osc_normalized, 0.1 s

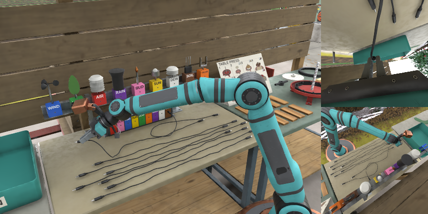R 683 711 133, 30 76 -57, -93 37 0, 10. Camera -346 925 768, 76 -47 -44, -54 -84 -4

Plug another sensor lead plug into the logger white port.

[-0.004, -0.139, 0.050, -0.004, 0.001, -0.073, 0.99]
